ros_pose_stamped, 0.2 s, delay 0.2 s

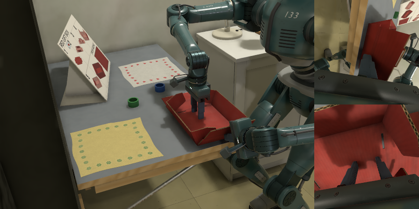R 431 -41 795, 0 0 -100, -12 -99 0, 46. L 462 188 829, -10 -86 -49, -6 -49 87, 0. Base. Camera 1049 950 1488, -36 -79 -49, -89 45 -7
right_pose: {position: {x: 0.4314, y: -0.0409, z: 0.7949}, orientation: {x: -0.998, y: 0.061, z: -0.002, w: 0.000}}
right_gripper: {position: 0.0460}
left_pose: {position: {x: 0.4619, y: 0.1884, z: 0.8288}, orientation: {x: 0.863, y: -0.052, z: -0.030, w: 0.502}}
left_gripper: {position: 0.0000}
base: {forward: 0.0000, left: 0.0000, turn_left: 0.000}

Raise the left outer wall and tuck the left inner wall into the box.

right_pose: {position: {x: 0.4306, y: -0.0412, z: 0.7849}, orientation: {x: -0.998, y: 0.061, z: 0.001, w: 0.000}}
right_gripper: {position: 0.0461}
left_pose: {position: {x: 0.4579, y: 0.1549, z: 0.8314}, orientation: {x: 0.863, y: -0.051, z: -0.031, w: 0.502}}
left_gripper: {position: 0.0004}
